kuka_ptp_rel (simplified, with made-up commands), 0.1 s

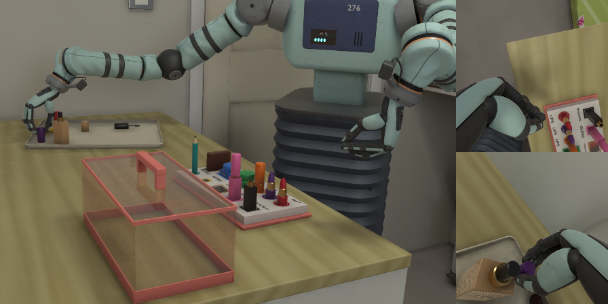R joints 9 51 32 64 60 -71 19, 387 -725 840, 0 0 -100, 79 -61 0, 14, tips 13 26 104, 20 53 105, 6 53 105. L joints 68 23 -15 48 102 -124 147, 621 115 957, -9 -88 -47, -4 -47 88, 0, tips 10 -34 103, 18 -38 104, 3 -42 105. Torso joints 263. Base. Camera 1553 234 1195, -91 -33 -27, -35 94 4

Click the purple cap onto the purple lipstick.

R: PTP_REL {A1 -0.43, A2 0.61, A3 0.42, A4 1.75, A5 0.81, A6 -2.02, A7 1.59}
R: GRIP(0.0)
L: PTP_REL {A1 -0.04, A2 0.03, A3 0.01, A4 0.09, A5 0.04, A6 -0.03, A7 0.05}
